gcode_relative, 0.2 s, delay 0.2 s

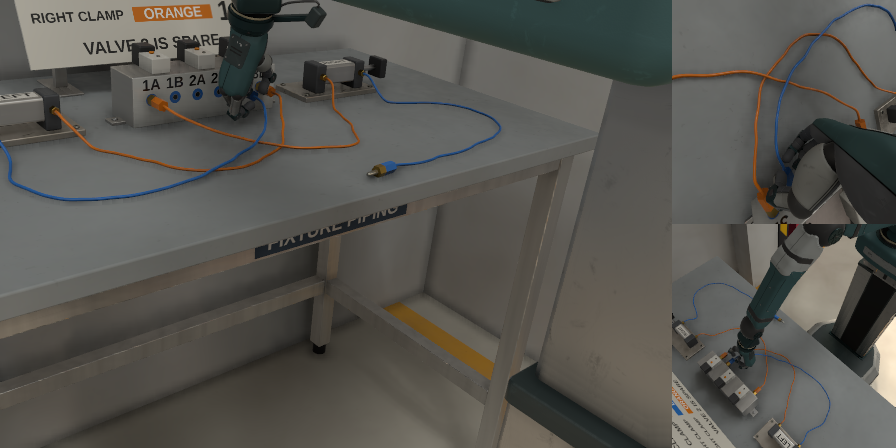R 664 -179 33, 41 -63 -66, -3 71 -70, 7, tips 18 31 106, 18 62 108, 6 43 74. Camera -226 462 358, 66 -62 -43, -65 -76 9

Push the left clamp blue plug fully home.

G91 G1 X0.0 Y0.0 Z0.0 A0.0 B0.0 C0.0 S0.6
M100 (thumb) 0.0 -1.5 0.1
M100 (index) 0.8 -3.0 0.1
